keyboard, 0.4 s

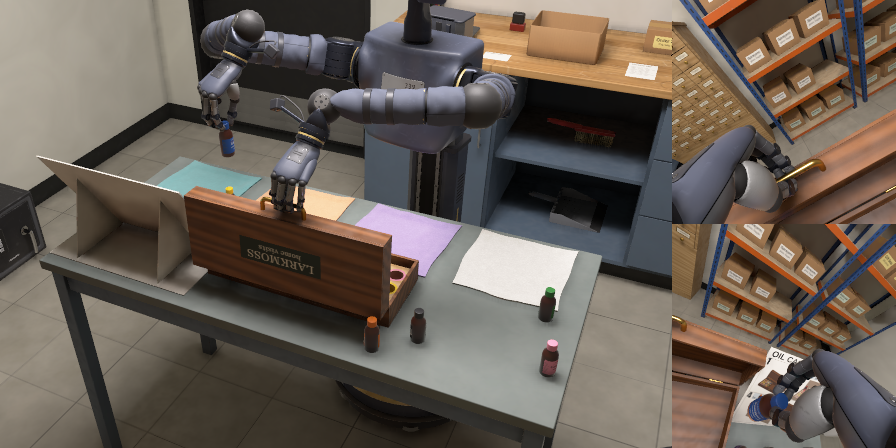R -267 716 1492, 0 100 0, -71 0 -71, 12, tips 16 31 124, 24 59 125, 6 59 125, -10 43 56, -22 42 51. L -127 803 1282, -19 98 1, 44 7 90, 3, tips 17 -36 124, 22 -54 126, 4 -54 125, -12 -53 121, -30 -53 110. Base. Camera 1885, -1 56 83, 100 1 0

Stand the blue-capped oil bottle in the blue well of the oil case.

R> x12 L> a10 f4 s21 i3 l1 x3 thumb -1 0 0 little 1 0 0
